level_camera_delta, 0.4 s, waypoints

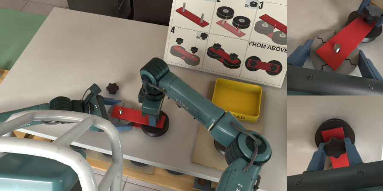R 5 866 569, -1 100 0, -27 0 -96, 38. L -101 902 600, 78 57 27, 32 1 -95, 89. Camera 922, -3 80 60, 100 3 0

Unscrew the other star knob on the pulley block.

R500500500501468500491 L500500500500500500492
